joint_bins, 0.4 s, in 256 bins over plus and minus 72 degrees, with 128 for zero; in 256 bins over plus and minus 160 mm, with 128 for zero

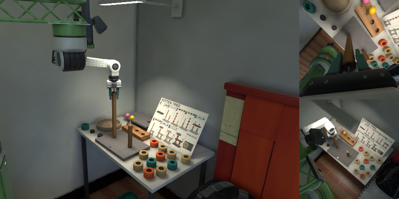R joints -101 84 100 96 -83 -81 106, 621 365 1063, 0 0 -100, 98 -21 0, 38. Torso joints 590. Base. Camera 248 -1079 1541, 39 87 -31, 92 -40 4

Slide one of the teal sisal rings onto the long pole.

128 128 128 128 128 128 128 157 128 128 128 128
